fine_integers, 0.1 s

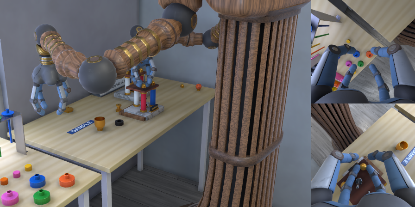R 518 -71 193, -49 37 -79, 87 22 -44, 40, tips 0 -32 178, 32 0 179, 0 28 180, -26 1 180. L 446 560 268, 0 0 -100, 0 -100 0, 69, tips 0 45 179, 44 0 179, 0 -44 179, -44 0 179. Base. Camera -778 1442 874, 58 -72 -37, -77 -63 2
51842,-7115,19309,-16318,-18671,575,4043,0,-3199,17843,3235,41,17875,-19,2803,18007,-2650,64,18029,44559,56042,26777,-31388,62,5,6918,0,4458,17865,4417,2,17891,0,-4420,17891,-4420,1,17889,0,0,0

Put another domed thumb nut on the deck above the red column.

51797,-7155,18740,-16384,-18725,612,2536,0,-3211,17847,3265,47,17888,-595,2085,17684,-1917,625,17690,44564,56048,26788,-31373,59,-15,6968,0,4514,17908,4524,2,17920,0,-4526,17920,-4428,1,17919,-3,-1,-4
